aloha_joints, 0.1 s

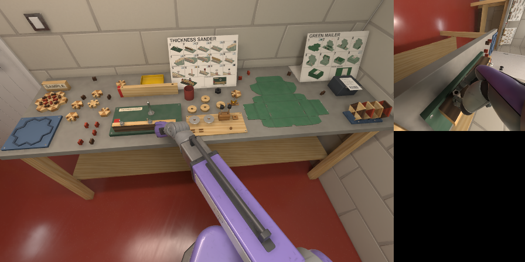R joints -48 80 75 19 -33 -102, 516 531 44, 76 17 -62, -41 87 -27, 0, tips 13 35 121, 17 61 122, 7 32 71, -8 28 65, -17 31 57. Torso joints 649. Base. Camera 26 197 780, 57 20 -80, 33 -94 0
[-0.837, 1.393, 0.075, 0.324, -0.575, -1.782, 0.00, 0.013, 0.035, 0.121, 0.017, 0.061, 0.122, 0.007, 0.032, 0.071, -0.008, 0.028, 0.065, -0.017, 0.031, 0.057, 0.649, 0.000, 0.000, 0.000]

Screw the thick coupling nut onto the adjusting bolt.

[-0.953, 1.426, 0.103, -0.243, -0.786, -1.490, 0.00, 0.024, 0.067, 0.103, 0.022, 0.032, 0.109, 0.007, 0.032, 0.070, -0.008, 0.028, 0.063, -0.016, 0.031, 0.058, 0.649, 0.000, 0.000, 0.000]
